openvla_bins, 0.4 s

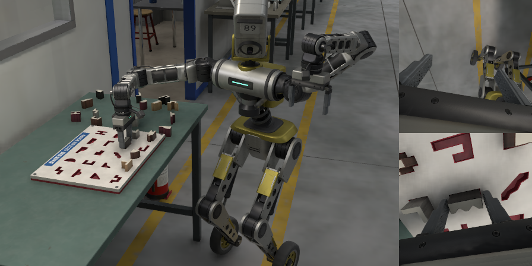R -295 33 1974, 1 90 43, -29 41 -87, 60. L 356 -86 1620, 1 91 42, -80 -25 55, 110. Base. Camera 907, -1 -91 -42

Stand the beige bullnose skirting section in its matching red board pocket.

122 98 130 129 133 133 139 128 128 128 128 128 128 255 128 128 128
